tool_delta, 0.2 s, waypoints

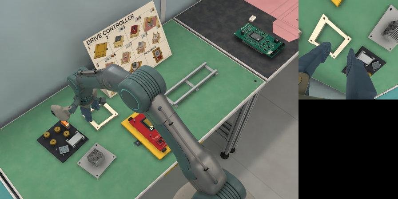R -250 1192 797, -1 100 -1, -38 -1 -92, 48. Base. Camera 1273, 0 80 60, 100 -1 0

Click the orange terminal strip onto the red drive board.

R472515500500501454500 B500500500
